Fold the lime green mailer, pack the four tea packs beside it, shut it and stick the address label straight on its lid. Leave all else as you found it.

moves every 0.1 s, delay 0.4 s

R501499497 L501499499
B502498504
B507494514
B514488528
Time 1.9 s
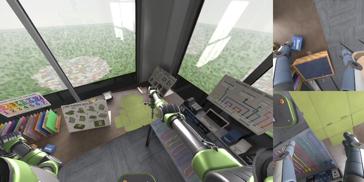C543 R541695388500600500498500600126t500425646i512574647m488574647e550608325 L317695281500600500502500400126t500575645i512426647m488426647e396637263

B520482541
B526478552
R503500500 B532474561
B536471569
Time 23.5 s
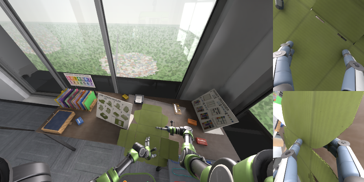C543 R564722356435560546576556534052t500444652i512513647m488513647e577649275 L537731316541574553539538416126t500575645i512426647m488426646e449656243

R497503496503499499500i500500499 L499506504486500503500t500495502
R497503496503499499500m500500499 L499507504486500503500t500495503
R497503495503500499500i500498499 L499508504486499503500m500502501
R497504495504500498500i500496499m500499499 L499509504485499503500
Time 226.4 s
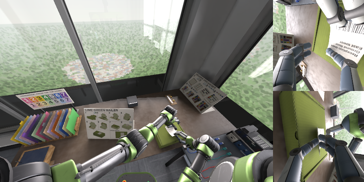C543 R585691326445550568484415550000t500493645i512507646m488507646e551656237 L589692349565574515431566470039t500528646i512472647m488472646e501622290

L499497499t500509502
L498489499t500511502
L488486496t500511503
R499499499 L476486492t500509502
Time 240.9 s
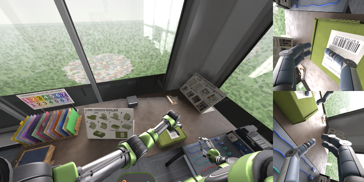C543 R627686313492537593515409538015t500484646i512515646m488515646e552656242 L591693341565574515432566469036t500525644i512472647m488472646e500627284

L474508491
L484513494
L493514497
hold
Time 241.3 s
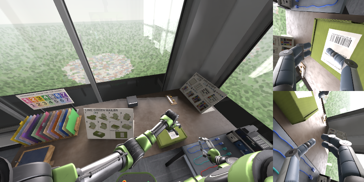C543 R627686313492537593515409538015t500484646i512515646m488515646e552656242 L584689338565575516432566469040t500530646i512472647m488472646e492635279

L498499499
L500490498t500505501
L502486492t500506501
L505488483
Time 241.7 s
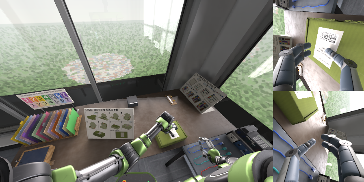C543 R627686313492537593515409538015t500484646i512515646m488515646e552656242 L580693337565574515432566469035t500525645i512472647m488472646e490638278

L506495476t500501500
L507502474t500499500
L505508480
L502512488
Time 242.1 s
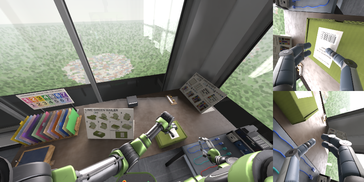C543 R627686313492537592515409538015t500484646i512515646m488515646e552656242 L580690336565575516432566469040t500529646i512472647m488472646e489638276

L500513494
L500510498
hold
L500505499t500505501
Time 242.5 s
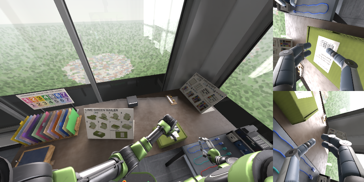C543 R627686313492537593515409538015t500484646i512515646m488515646e552656242 L582691329565574516432566469040t500529646i512472647m488472646e489640273

Lt500507502
Lt500509502
Lt500510502
Lt500511503
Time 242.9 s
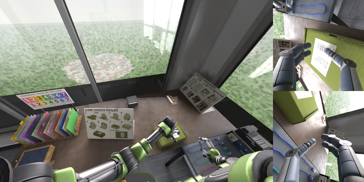C543 R627686314492537593515409538015t500484646i512515646m488515646e553656242 L583693328565574516432566469034t500523644i512472647m488472646e489640273

Rt500492500i500508500m500509500 L499498499t500512503
Rt500484500i500516500m500516500 L499488499t500513503
L494475497501499497500t500513503
L487462494502497494500t500511502
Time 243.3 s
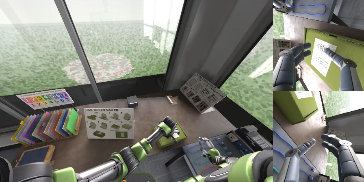C543 R627686314492537593515409538015t500484646i512515646m488515646e553656242 L583693328565575516432566469034t500524644i512472647m488472646e489640273

L476453489503494490500t500501500
Ri500501500 L464452483504492487500t500494499
L455456478504490486500t500493498
L449461473505488485500t500494499
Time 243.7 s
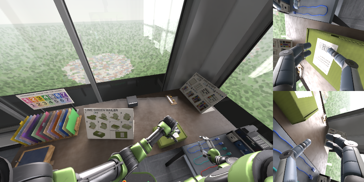C543 R627686313492537592516409538045t500468646i512531647m488530647e552656242 L580685327567572518434569469047t500537647i512472647m488472646e487642271

L451469472505488486500
L456477475505489488500
L468485481504491491500
L481492489
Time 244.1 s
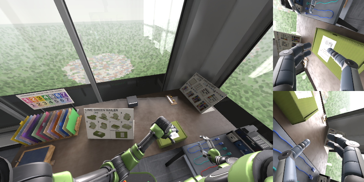C543 R627686313492537593515409538046t500468646i512531646m488531647e552656242 L569673322574562527447578466041t500530646i512472647m488472646e473650262

L491496494501498497500
hold
hold
hold
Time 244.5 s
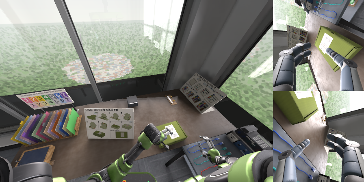C543 R627686314492537593515409538046t500468646i512531646m488531647e553656243 L558667316576552538460585465039t500529646i512472647m488472646e460655252

hold
hold
L499500499
L499501499
hold
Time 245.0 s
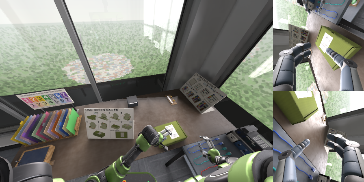C543 R627686314492537593515409538046t500468646i512531646m488531647e552656242 L557667316577551538461585465039t500529646i512472647m488472646e459655251

hold
hold
hold
hold
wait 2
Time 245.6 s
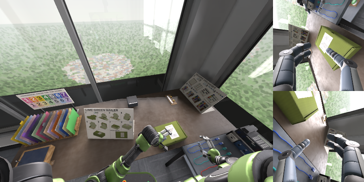C543 R627686314492537593515409538046t500468646i512531646m488531647e552656242 L557667316577551538461585465039t500529646i512472647m488472646e459655251

hold
hold
hold
hold
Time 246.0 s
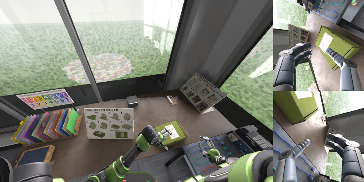C543 R627686314492537593515409538046t500468646i512531646m488531647e552656242 L557667316577551538461585465039t500529646i512472647m488472646e459655251

hold
hold
hold
hold
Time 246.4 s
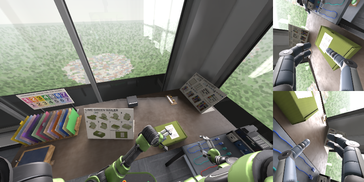C543 R627686314492537593515409538046t500468646i512531646m488531647e552656242 L557667316577552538461585465039t500529646i512472647m488472646e459655251

done
